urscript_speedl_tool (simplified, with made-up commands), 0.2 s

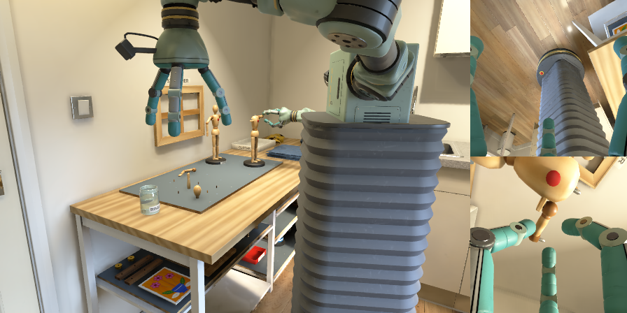R 176 187 1688, -85 4 53, -3 -100 4, 35, tips 0 -25 146, 22 13 146, -22 13 146. L -89 69 529, 0 100 -1, -86 1 52, 142, tips 0 82 147, 71 -41 147, -71 -41 147. Base. Camera 475, 0 24 97, 100 0 0

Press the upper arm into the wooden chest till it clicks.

right: speedl(in_tool([0.023, 0.056, -0.010, 1.05, 0.57, -0.22]), a=5)
right: rq_move(192)
right: set_thumb([0.000, 0.000, 0.000])
right: set_index([0.000, 0.000, 0.000])
right: set_middle([0.000, 0.000, 0.000])
left: speedl(in_tool([0.000, -0.002, 0.000, 0.00, 0.00, 0.00]), a=5)
left: rq_move(0)
left: set_thumb([0.000, 0.000, 0.000])
left: set_index([0.000, 0.000, 0.000])
left: set_middle([0.000, 0.000, 0.000])
set_base([0.000, 0.000, 0.00])
